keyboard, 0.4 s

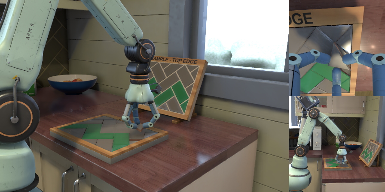R -14 302 862, 0 100 1, 26 1 -97, 25, tips 0 -22 132, 18 10 133, -17 9 133. Base. Camera 359, 0 22 98, 100 -1 0

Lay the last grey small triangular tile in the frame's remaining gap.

> a13 f6 s39 e22 x15
